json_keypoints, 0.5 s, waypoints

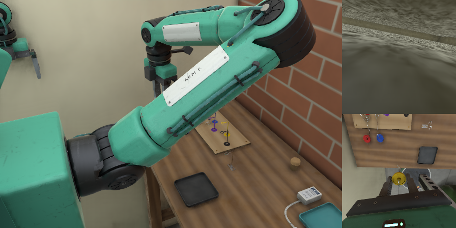R 331 -450 247, -1 0 -100, -98 -20 1, 38. L 576 -47 292, 0 0 -100, 0 -100 0, 110. Camera -412 -194 709, 78 -30 -55, -38 -93 -3
{"right": {"points": [331.8, -450.0, 366.9, 359.6, -444.1, 246.7, 302.5, -456.1, 247.1]}, "left": {"points": [575.8, -47.0, 412.5, 575.6, -111.8, 292.4, 575.6, 18.2, 292.6]}}

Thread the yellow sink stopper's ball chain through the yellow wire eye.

{"right": {"points": [342.5, -476.6, 472.2, 364.6, -463.7, 352.1, 318.9, -489.3, 352.3]}, "left": {"points": [576.0, -47.8, 412.4, 575.9, -112.7, 292.4, 575.9, 17.3, 292.5]}}
